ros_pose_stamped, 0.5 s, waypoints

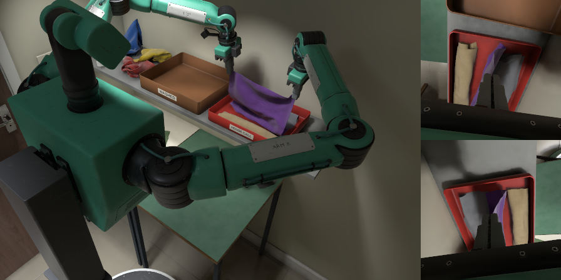R 681 -277 1359, 16 7 -99, -99 2 -15, 2. L 677 1 1356, 15 -6 -99, 99 1 15, 2. Base. Camera -263 -590 1960, 61 44 -66, 60 -80 3
right_pose: {position: {x: 0.6806, y: -0.2770, z: 1.3586}, orientation: {x: -0.701, y: 0.708, z: -0.029, w: 0.081}}
right_gripper: {position: 0.0015}
left_pose: {position: {x: 0.6775, y: 0.0011, z: 1.3564}, orientation: {x: 0.701, y: 0.708, z: 0.030, w: 0.077}}
left_gripper: {position: 0.0018}
base: {forward: 0.0000, left: 0.0000, turn_left: 0.000}

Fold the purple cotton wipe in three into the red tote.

right_pose: {position: {x: 0.7029, y: -0.2791, z: 1.4002}, orientation: {x: -0.700, y: 0.706, z: -0.047, w: 0.100}}
right_gripper: {position: 0.0000}
left_pose: {position: {x: 0.6991, y: 0.0022, z: 1.3959}, orientation: {x: 0.701, y: 0.706, z: 0.049, w: 0.093}}
left_gripper: {position: 0.0000}
base: {forward: -0.0001, left: 0.0000, turn_left: 0.000}
